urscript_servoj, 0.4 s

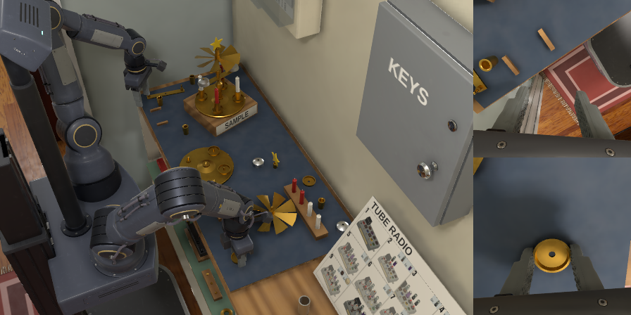R joints 24 27 17 123 -49 38 32, 363 -264 24, 0 0 -100, 0 -100 0, 39. L joints 11 -1 -17 121 -23 52 -55, 296 380 136, 0 0 -100, -64 -77 0, 51. Torso joints 498. Base. Camera 34 -1103 1386, 26 64 -73, 92 -40 -3
servoj([0.4261, 0.4772, 0.2963, 2.1546, -0.8607, 0.6591, 0.5652]) # right
rq_move(164) # right
servoj([0.1849, -0.0098, -0.3016, 2.1180, -0.4012, 0.8999, -0.9546]) # left
rq_move(136) # left
set_torso([0.498])
set_base([0.000, 0.000, 0.0000])

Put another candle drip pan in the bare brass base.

servoj([0.4213, 0.4211, 0.3339, 2.1561, -0.7936, 0.7123, 0.5299]) # right
rq_move(182) # right
